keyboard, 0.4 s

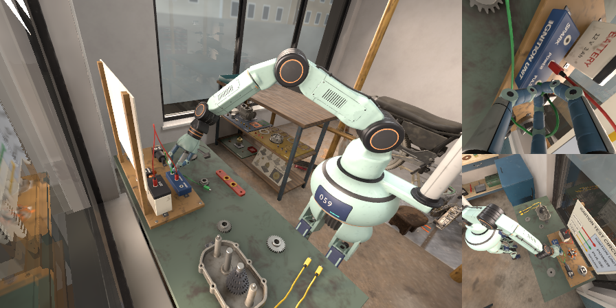R -176 548 703, -45 82 -36, -66 -57 -49, 2, tips 0 -2 144, 11 6 145, -10 6 145. Base. Camera 613, 5 55 84, 100 -9 0

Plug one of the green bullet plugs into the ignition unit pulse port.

> a1 w2 q10 z11 index 0 0 -1
